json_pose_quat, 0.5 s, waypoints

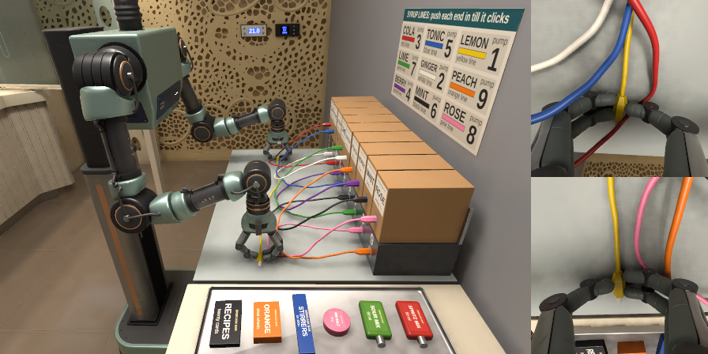R 407 -308 3, 1 -10 -99, 100 4 0, 10, tips 0 -15 129, 12 12 131, -12 12 130. L 454 308 3, 0 10 -100, -100 -3 -1, 11, tips 0 15 129, 12 -12 131, -12 -14 131. Base. Camera 458 -940 592, -4 88 -47, 100 3 -3
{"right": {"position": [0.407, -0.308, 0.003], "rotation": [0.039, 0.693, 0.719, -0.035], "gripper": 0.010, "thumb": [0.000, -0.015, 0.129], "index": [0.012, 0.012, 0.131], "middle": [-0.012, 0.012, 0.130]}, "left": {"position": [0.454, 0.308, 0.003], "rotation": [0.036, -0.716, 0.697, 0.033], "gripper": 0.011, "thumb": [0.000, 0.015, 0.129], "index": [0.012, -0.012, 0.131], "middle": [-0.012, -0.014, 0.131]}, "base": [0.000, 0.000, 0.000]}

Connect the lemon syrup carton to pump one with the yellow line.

{"right": {"position": [0.408, -0.308, 0.017], "gripper": 0.000, "thumb": [0.000, -0.013, 0.128], "index": [0.012, 0.011, 0.130], "middle": [-0.012, 0.010, 0.130]}, "left": {"position": [0.454, 0.309, 0.015], "gripper": 0.000, "thumb": [0.000, 0.013, 0.128], "index": [0.012, -0.009, 0.129], "middle": [-0.012, -0.010, 0.129]}}
